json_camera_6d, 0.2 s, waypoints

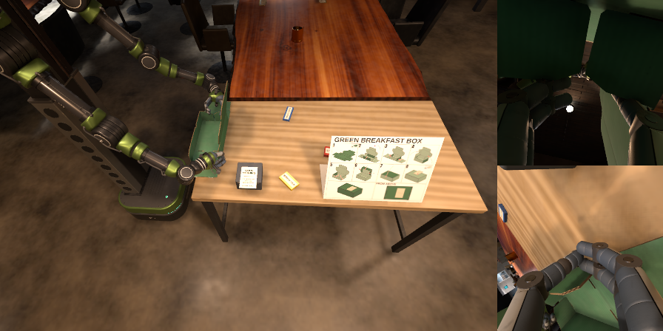R -132 -30 1215, 48 -7 88, -50 80 34, 0, tips 0 -4 145, 12 5 146, -12 5 146. L -203 -304 1358, -13 88 -46, 99 13 -4, 49, tips 0 49 151, 12 -19 144, -12 -16 143. Base. Camera 1817, -7 -56 -82
{"right": {"position": [-0.132, -0.030, 1.215], "rotation": [0.725, 0.597, -0.343, -0.498, 0.799, 0.338], "gripper": 0.000, "thumb": [0.000, -0.004, 0.145], "index": [0.012, 0.005, 0.146], "middle": [-0.012, 0.005, 0.146]}, "left": {"position": [-0.203, -0.304, 1.358], "rotation": [-0.026, 0.457, 0.889, 0.991, 0.130, -0.037], "gripper": 0.049, "thumb": [0.000, 0.049, 0.151], "index": [0.012, -0.019, 0.144], "middle": [-0.012, -0.016, 0.143]}, "base": [0.000, 0.000, 0.000]}

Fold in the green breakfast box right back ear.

{"right": {"position": [-0.167, -0.050, 1.236], "rotation": [0.767, 0.553, -0.326, -0.433, 0.821, 0.373], "gripper": 0.000, "thumb": [0.000, -0.003, 0.144], "index": [0.012, 0.004, 0.146], "middle": [-0.012, 0.004, 0.145]}, "left": {"position": [-0.209, -0.294, 1.369], "rotation": [-0.088, 0.456, 0.885, 0.986, 0.168, 0.012], "gripper": 0.048, "thumb": [0.000, 0.049, 0.151], "index": [0.012, -0.016, 0.143], "middle": [-0.012, -0.016, 0.143]}, "base": [0.000, 0.000, 0.000]}
